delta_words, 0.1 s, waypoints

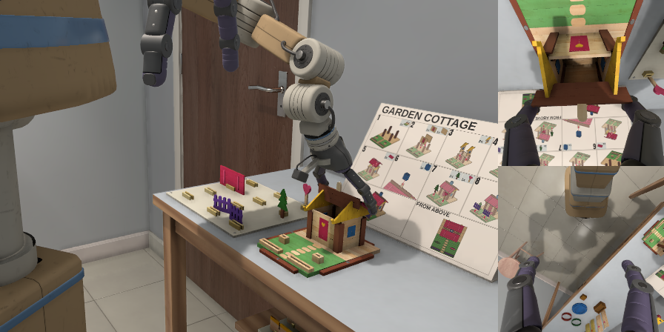R -43 31 436, 0 100 0, 34 0 94, 126, tips 0 -74 146, 0 74 147. L 206 328 928, 43 85 30, -57 -1 82, 109, tips 0 64 146, 0 -62 147. Base. Camera 417, 1 28 96, 100 -3 0

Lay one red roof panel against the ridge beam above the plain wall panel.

R right 1 tipaway 0 L up 3 open 15t500509500i500490500 B499500500
